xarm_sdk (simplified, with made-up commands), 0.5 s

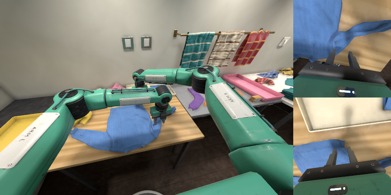R 723 -94 847, 0 0 -100, 5 -100 0, 35. L 489 -172 853, 0 0 -100, 5 -100 0, 42. Base. Head -12 38. Camera 141 -19 1341, 76 -16 -62, -21 -98 0
right.set_servo_cartesian([723.0, -94.2, 847.1, 179.8, 0.0, 3.1])
right.set_gripper_position(271)
left.set_servo_cartesian([488.7, -171.8, 852.8, 179.7, -0.1, 3.1])
left.set_gripper_position(323)
base.move(0.0, 0.0, 0.0)
head.move(-11.9, 38.4)

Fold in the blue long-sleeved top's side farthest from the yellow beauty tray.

right.set_servo_cartesian([712.0, -94.5, 818.7, 179.7, 0.0, 3.1])
right.set_gripper_position(248)
left.set_servo_cartesian([491.0, -164.8, 821.7, 179.2, -0.3, 3.6])
left.set_gripper_position(276)
base.move(0.0, 0.1, 0.0)
